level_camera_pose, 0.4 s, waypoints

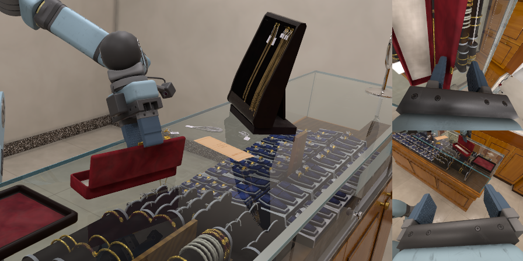R -799 150 922, 95 32 -5, 6 -32 -95, 94. L -62 321 808, 35 86 -38, 57 -52 -64, 42. Camera 421, 3 34 94, 99 -10 0
R300538481595532495506468405094 L484580452535586462557448436042

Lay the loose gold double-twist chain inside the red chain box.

L483577457533586462555450433042
